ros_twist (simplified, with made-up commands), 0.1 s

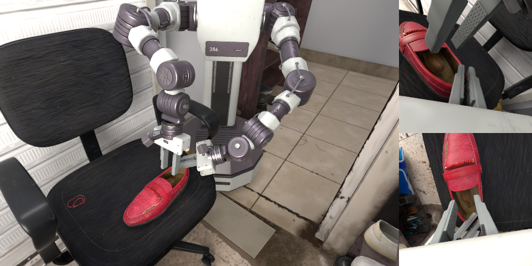R 629 -180 566, 19 -8 -98, -56 -83 -4, 36. L 576 -174 543, 1 -94 -34, -97 -10 24, 8. Camera 1163 -66 1119, -80 -3 -60, -5 100 2

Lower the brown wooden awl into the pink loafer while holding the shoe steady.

right_twist: {linear: {x: -0.011, y: -0.027, z: 0.119}, angular: {x: 0.21, y: -0.66, z: 0.04}}
right_gripper: {position: 0.036}
left_twist: {linear: {x: 0.000, y: 0.001, z: 0.000}, angular: {x: 0.00, y: 0.00, z: 0.00}}
left_gripper: {position: 0.021}
